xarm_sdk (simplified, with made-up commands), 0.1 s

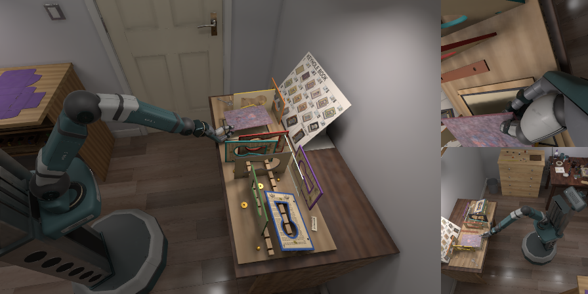R 781 -95 82, 100 -4 3, 3 -11 -99, 0, tips 17 39 124, 25 53 125, 7 52 125. Base. Camera 352 -661 811, 34 53 -77, 83 -56 -2
arm.set_servo_cartesian([780.6, -94.6, 81.9, -88.2, -6.3, -92.2])
arm.set_gripper_position(0)
arm.move_thumb(16.5, 39.0, 123.9)
arm.move_index(24.7, 52.9, 125.5)
arm.move_middle(6.6, 52.3, 125.1)
base.move(0.0, 0.0, 0.0)

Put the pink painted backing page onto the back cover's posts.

arm.set_servo_cartesian([773.9, -89.8, 82.8, -88.2, -6.6, -92.0])
arm.set_gripper_position(2)
arm.move_thumb(18.8, 59.3, 115.1)
arm.move_index(21.7, 42.9, 121.4)
arm.move_middle(5.8, 45.3, 121.6)
